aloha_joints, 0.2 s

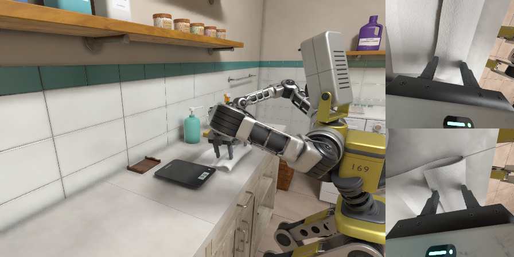R joints 123 26 -120 94 -48 71 -41, 431 -73 50, -12 20 -97, -99 -7 11, 54. L joints 121 36 -116 101 -55 72 -31, 419 108 49, -9 -21 -97, -99 -6 11, 54. Torso joints 241. Base. Camera -21 939 463, 57 -77 -29, -80 -59 -1
[2.114, 0.625, -2.026, 1.764, -0.958, 1.261, -0.546, 0.49, 2.141, 0.457, -2.094, 1.638, -0.838, 1.234, -0.711, 0.49, 0.241, 0.000, 0.000, 0.000]

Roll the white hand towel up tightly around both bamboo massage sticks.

[2.040, 0.593, -2.014, 1.651, -0.875, 1.338, -0.607, 0.47, 2.067, 0.415, -2.083, 1.522, -0.773, 1.329, -0.763, 0.47, 0.241, 0.000, 0.000, 0.000]
